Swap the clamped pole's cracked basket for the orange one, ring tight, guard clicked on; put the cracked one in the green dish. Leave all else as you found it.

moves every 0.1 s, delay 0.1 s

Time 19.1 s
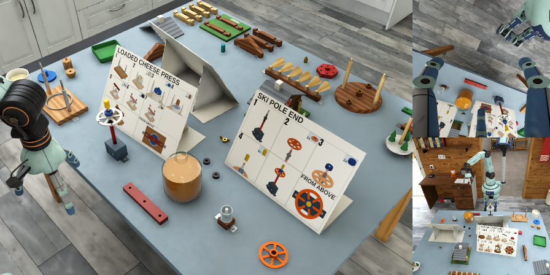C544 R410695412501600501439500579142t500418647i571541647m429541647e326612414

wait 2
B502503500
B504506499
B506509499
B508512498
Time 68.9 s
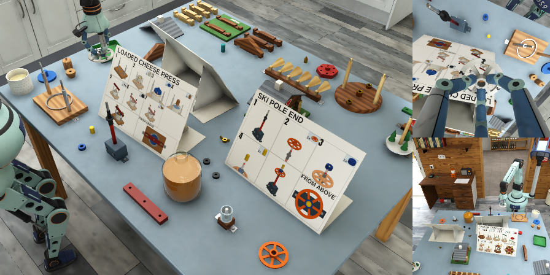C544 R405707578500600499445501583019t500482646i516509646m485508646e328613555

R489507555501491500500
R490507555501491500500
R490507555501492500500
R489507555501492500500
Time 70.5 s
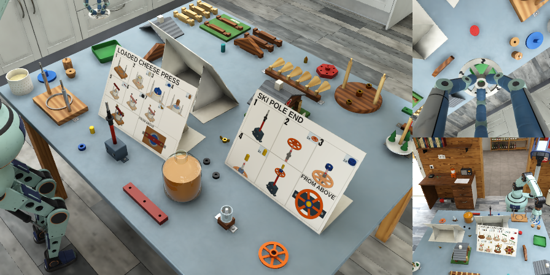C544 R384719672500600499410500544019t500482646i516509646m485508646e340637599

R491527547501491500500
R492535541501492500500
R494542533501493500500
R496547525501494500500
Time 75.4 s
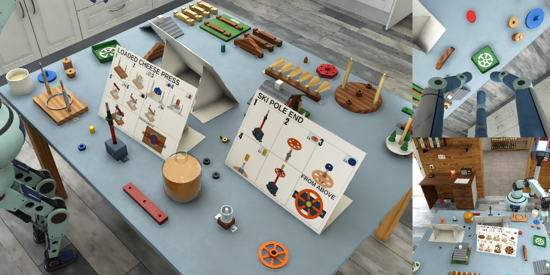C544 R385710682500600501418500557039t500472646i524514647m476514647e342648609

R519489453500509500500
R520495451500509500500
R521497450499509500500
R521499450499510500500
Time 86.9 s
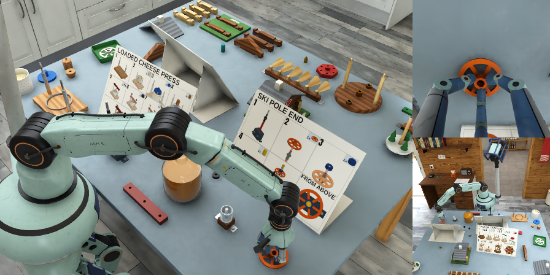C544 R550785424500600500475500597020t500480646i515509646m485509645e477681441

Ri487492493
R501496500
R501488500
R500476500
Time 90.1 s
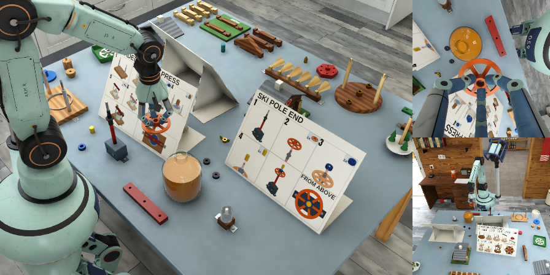C544 R457717498501600499402501522019t500481646i514508646m485509646e394609460

R459490535500488501500
R460491535500488502500
R460492535501488502500
R459494535501489501500
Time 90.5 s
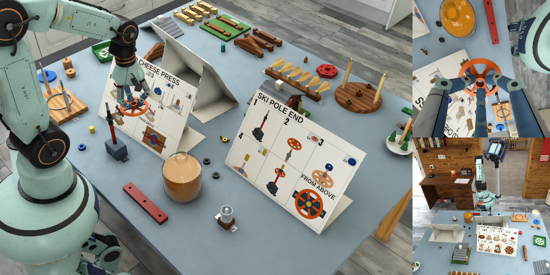C544 R439713512501600499400501503019t500480646i514508646m485508646e390609454

R458498535501491501500
R463504532501494501500
R470511526501497501500
R480515518
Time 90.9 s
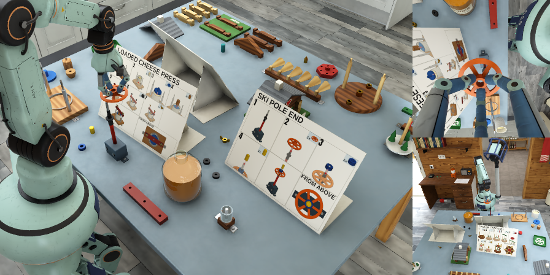C544 R421712526501600499401501489019t500480646i514508646m485508646e394609455

R490515509
R496511504
R499505501
R500501501501500501500
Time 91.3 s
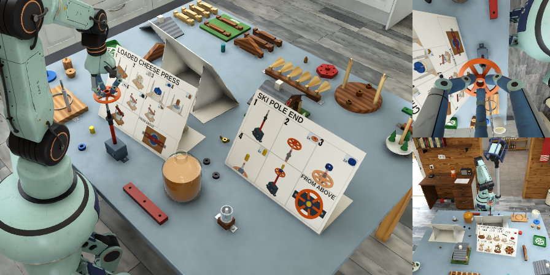C544 R416718530501600499401501488019t500480646i514508646m485508646e397609460

R500500500
Ri489491494
hold
hold
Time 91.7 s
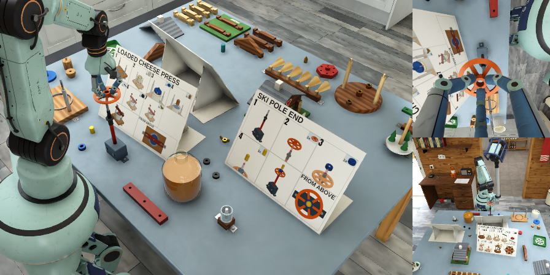C544 R416718530500600500401500488019t500480646i514508646m485508646e397609460

R498504498500500499500
R496508496
R495509495500500498500
R497511497
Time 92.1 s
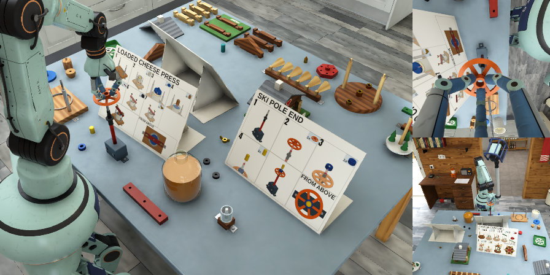C544 R415720529501600500401501488019t500480646i514507646m485508645e397609460

R498515498499500499500
R500519500499500499500
R500522500
R500524499
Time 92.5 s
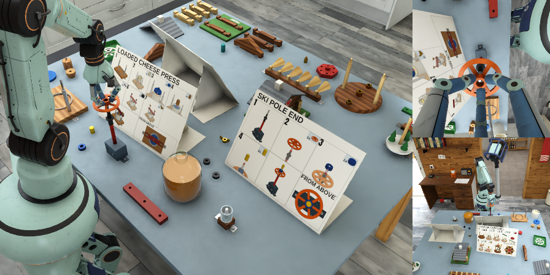C544 R414726529503600499401503488019t500480646i514507646m485508645e398610463

R500522500
R500518500
R500515500
R500514500
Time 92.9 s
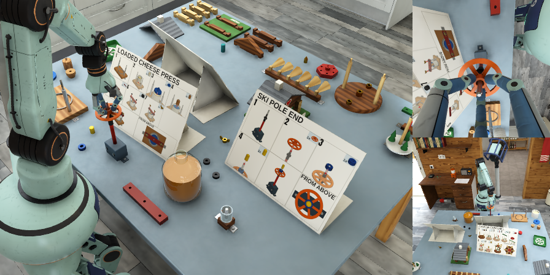C544 R414735528503600499401503488019t500480646i514507646m485508645e400611471

R500511500
R499508500
hold
hold
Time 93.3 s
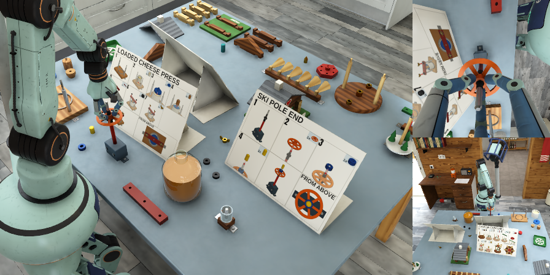C544 R414740529503600499401503489019t500480646i514507646m485508645e401611475

hold
R500501500
R500502500
hold
Rt500513494i488493494m511491494
R500502500
hold
Rt500510496i491494496m508493496
R500501500t500503499i497498499m503497499
Rt500499500i501500500m499500500
Rt500497500i503501500m497501500
R500499500t500495500i504502500m496502500
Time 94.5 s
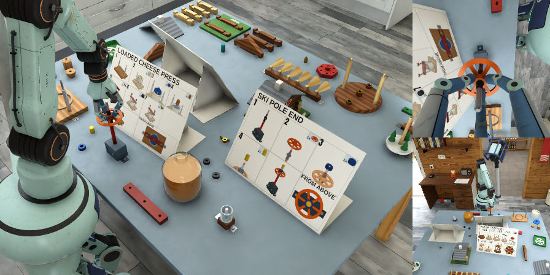C544 R414741529503600499401503488021t500479647i515508646m484508646e402611475

R500489500500499500500t500492500i509506500m492505500
R500478500500498500500t500495500
R500470500500495500500t500498500m495503501
R500467500500492500500m498502501
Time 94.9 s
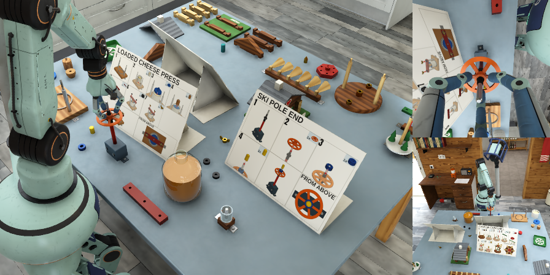C544 R414736529503600500401503487037t500472647i522512646m478512646e400611471

R500465500500488501500
R497467501499485501500
R486473504499483500500
R473481507499481500500
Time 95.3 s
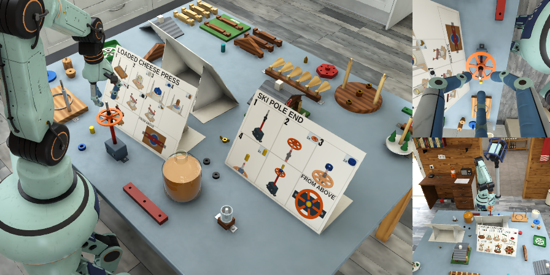C544 R413721529503600500405503470040t500472647i525514646m476514647e397609460

R459490510499478501500
R451499512499476502500
R451512512499474502500
R456526510499473502500
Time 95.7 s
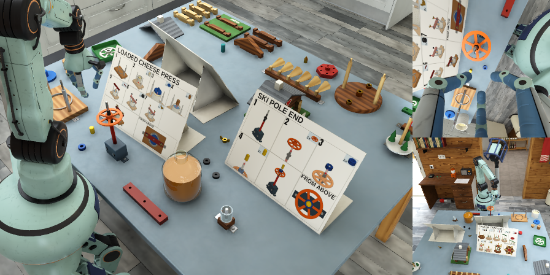C544 R397716532503600500419502441040t500472647i525514646m476514647e398609458

R468540507500474502500
R481539505500479502500
R492522502
R499506500501498501500
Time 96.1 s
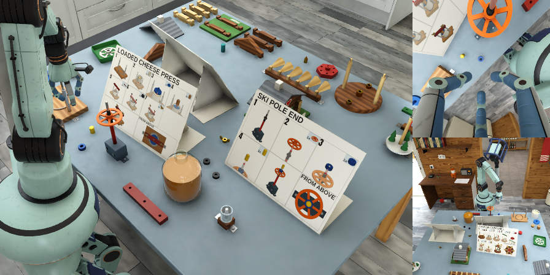C544 R383730535502600499446500416040t500472647i525514646m476514647e396610473

hold
R500500499
R500500500500500500500i499500500
hold
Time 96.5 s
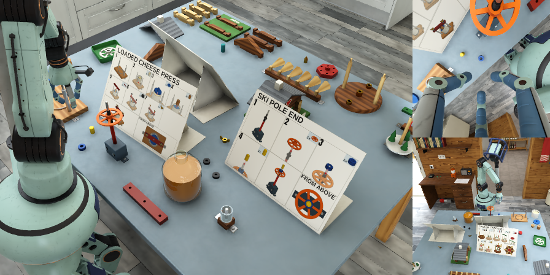C544 R383731535501600500448501415040t500472647i525514646m476514647e396610473

hold
R501500500 B500500502
R502500500500501500500 B500500504
R504500501 B500500507
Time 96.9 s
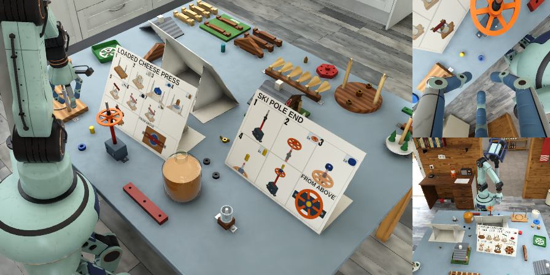C544 R383731535501600500448500414040t500472647i524514646m476514647e396610473

R505500501500502500500 B500500509
R506500500500502500500 B500500511
R507500500500503500500 B500500513
R508500501500503500500 B500500514
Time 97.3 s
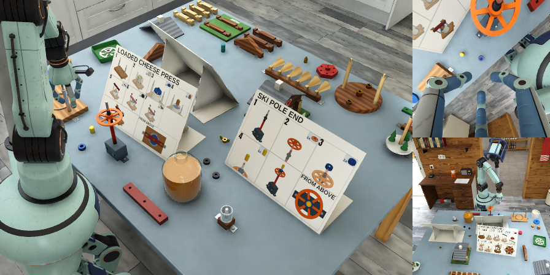C544 R383731535501600500448500414040t500472647i524514646m476514647e396610473

R508500501500503500500 B500500516
R509500501500504500500 B500500518
R510500501500504500500 B500500519
R511500501500504500500 B500500521
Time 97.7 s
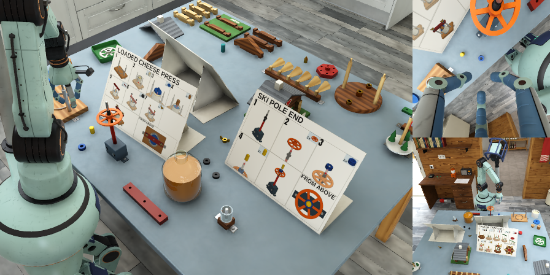C544 R383731535501600500448500415040t500472647i524514646m476514647e396611473

R512500500500504500500 B500500522
R512500501500505499500 B500500522
R512500501500505499500 B500500522
R512500501500504500500 B500500523
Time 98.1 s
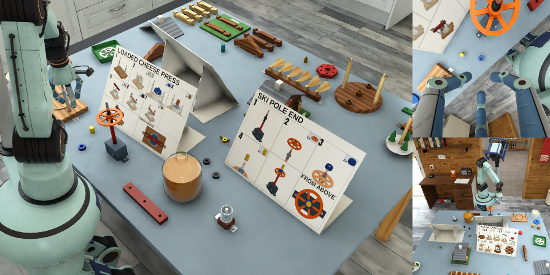C544 R383731535501600500448500415040t500472647i524514646m476514647e396611473

R513500501500505500500 B500500524
R513500501500505500500 B500500524
R513500501500505500500 B500500523
R512500501500505499500 B500500523
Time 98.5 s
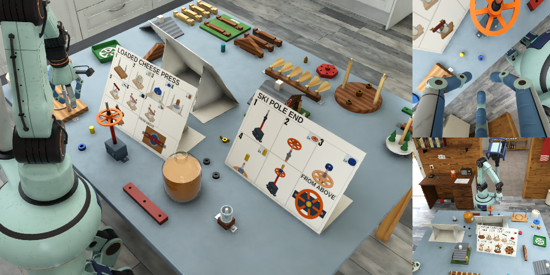C544 R383731535501600500448500415040t500472647i524514646m476514647e396611473

R511500501500504499500 B500500522
R511500501500504500500 B500500522
R511500501500504500500 B500500521
R511500501500504500500 B500500519
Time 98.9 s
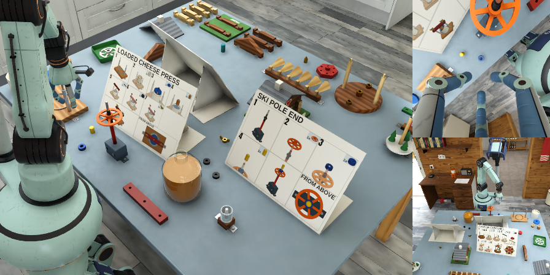C544 R383731535501600500448500415040t500472647i524514646m476514647e396611473

R510500501500503500500 B500500517
R509500501500503500500 B500500516
R507500501500503499500 B500500515
R506500501500503499500 B500500513
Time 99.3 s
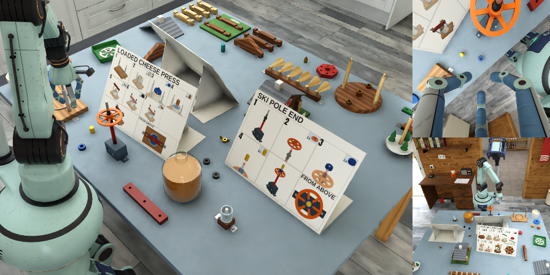C544 R383731535501600500448500415040t500472647i524514646m476514647e395611473

R505500500500502500500 B500500511
R505500500500501500500 B500500508
R504500500500501500500 B500500506
R502500501500501500500 B500500504
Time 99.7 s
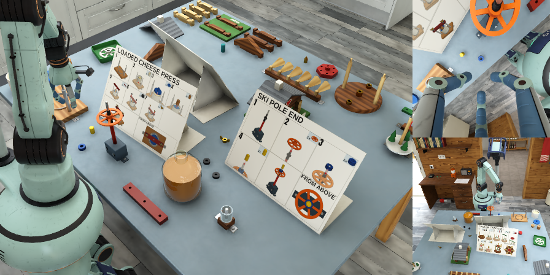C544 R383731535501600500448500415040t500472647i524514646m476514647e395611473

hold
R500500500
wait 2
R499512500500492500500
R498526500500482501500
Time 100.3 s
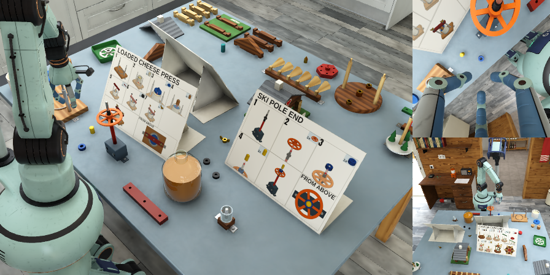C544 R383731535501600500448500415040t500472647i524514646m476514647e395611473

R498538500500471501500
R497545499500465501500
R496548499500470501500
R496549499501479500500
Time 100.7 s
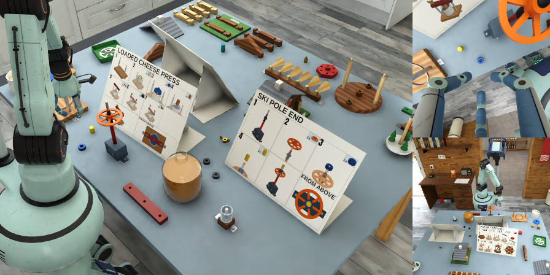C544 R382746535500600499485499401040t500472647i524514646m476514647e394614487

R497546499501490500500
R497542499
R498533499
R498522499
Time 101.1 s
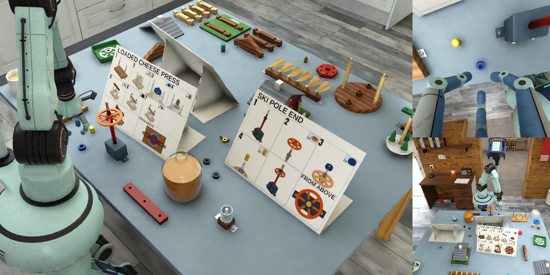C544 R381767535500600499504499400040t500472647i524514646m476514647e391623507

R499510500
R500502500
hold
hold
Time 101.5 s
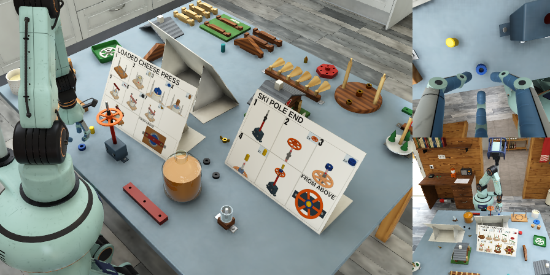C544 R380773535500600500504500400040t500472647i524514646m476514647e390627512

hold
R502511501
R503521502
R502525502
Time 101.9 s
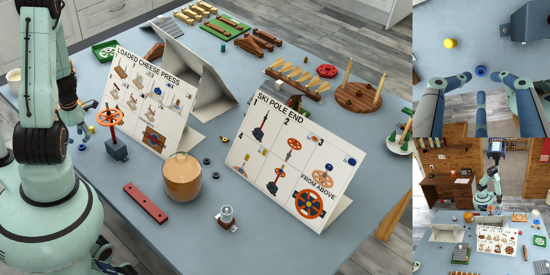C544 R381776535500600500504500400040t500472647i524514646m476514647e390629514

R501523501
R500518500
R500512500501499500500
R500506500
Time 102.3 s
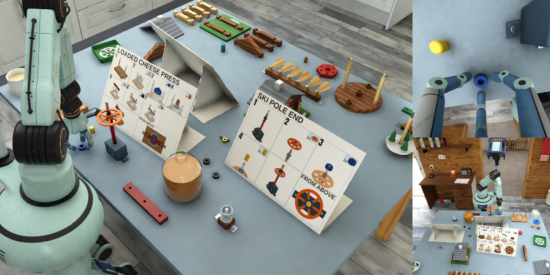C544 R381785535500600500504500400040t500472647i524514646m476514647e390637523

hold
hold
hold
Rt500506500i496497501m505497500
Rt500502500i499499500m502499500
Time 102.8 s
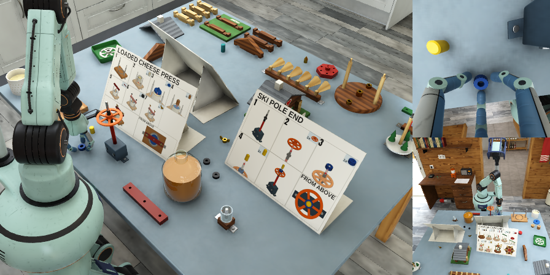C544 R381786535500600500504500400040t500472647i524514646m476514647e390638524

Rt500505498i494496498m507496497
Rt500505500i495497500m505497500
Rt500504500i497498500m503498500
Rt500503501i497499501m502499501
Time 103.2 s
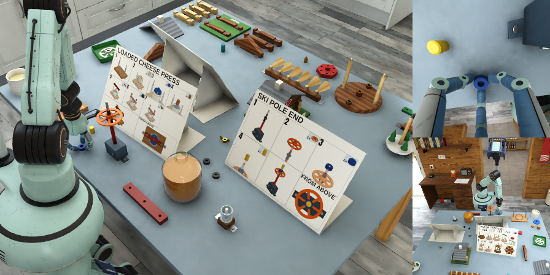C544 R381786535500600500505500400028t500478646i519511646m482511645e390638524

Rt500501500i498499500
Rt500505498i493496497m507496497
Rt500509496i488493494m512493494
Rt500510495i487493493m513492493
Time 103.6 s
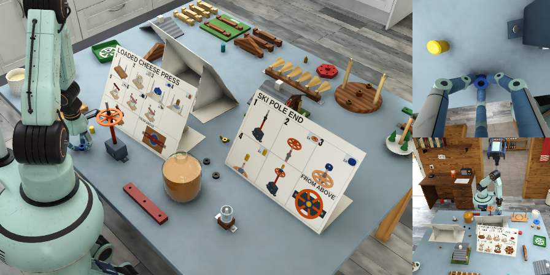C544 R381786535500600500505500400022t500480646i517509646m484510646e390638524

R500499500m512493494
R500492500t500509496
R500484500i489493494
R500473500
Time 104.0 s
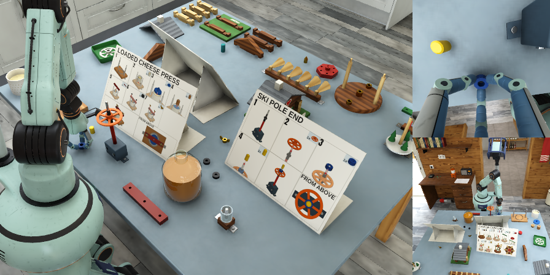C544 R381783535500600501504501400021t500481646i516509646m484509646e390637523

R500464500499501500500
R500457499499504500500
R499451499499506500500
R499449500500508500500
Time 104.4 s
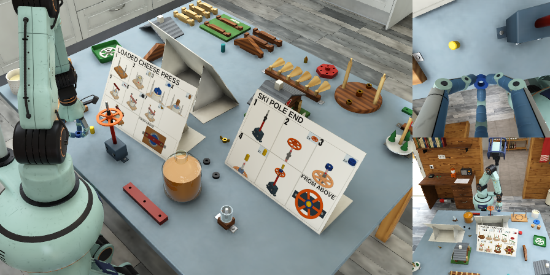C544 R381767535501600500501500400021t500481646i516509646m484509646e391625509

R500448500500510500500
R501447500499511500500
R502448501499511500500
R504449500499511500500
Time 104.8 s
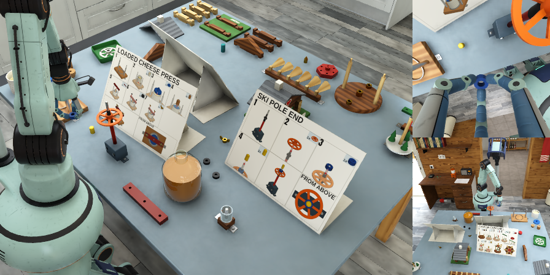C544 R381744535500600501486501401021t500481646i516509646m484509646e394614486

R507449499499511500500
R513451498499510500500
R520454497499510500500
R532463495499511499500
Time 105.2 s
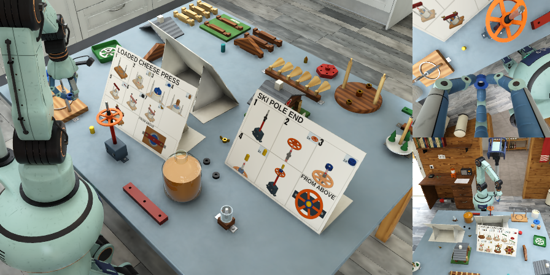C544 R385722534499600501471500404021t500481646i516509646m484509646e396610467

R542476492499511499500
R548490491499510499500
R549500490500510499500
R543509491500507499500
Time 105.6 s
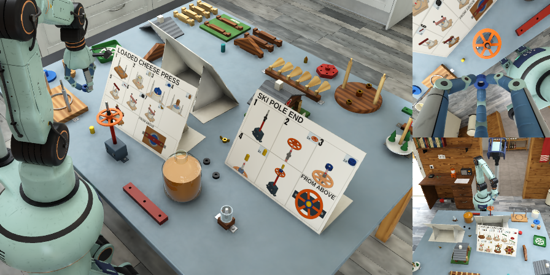C544 R402713531499600500457500410021t500481646i516509646m484509646e395609456

R533515493499504498500
R520516497i488494494m511492494
R510514499
R503509499500500499500
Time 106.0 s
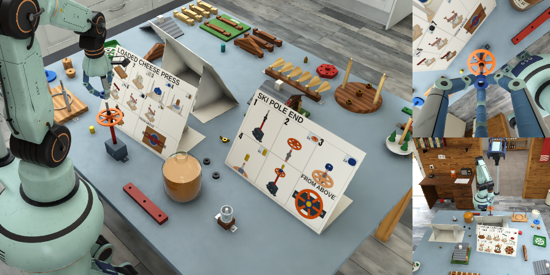C544 R414719529499600500452500412021t500481646i516509646m484509646e395609459

R501503499
hold
hold
hold
R500505500
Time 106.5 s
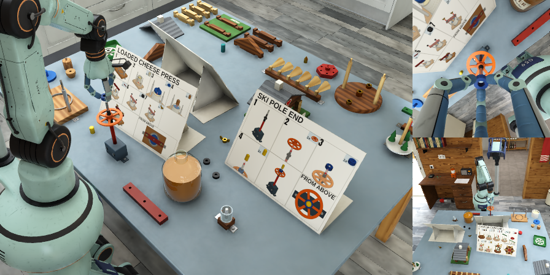C544 R414720529500600500452500412021t500481646i516509646m484509646e395609460

R501511500
R501514500
R500515500
R500518500
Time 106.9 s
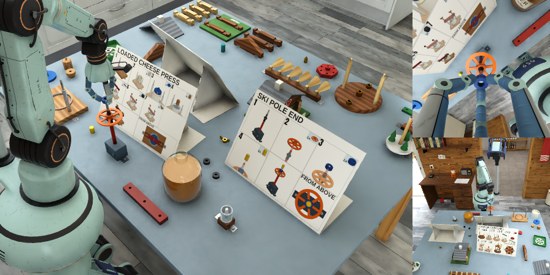C544 R415724529500600500452500412021t500481646i516509646m484509646e396609463

R500521500
R500520500
R500516500
R500511500
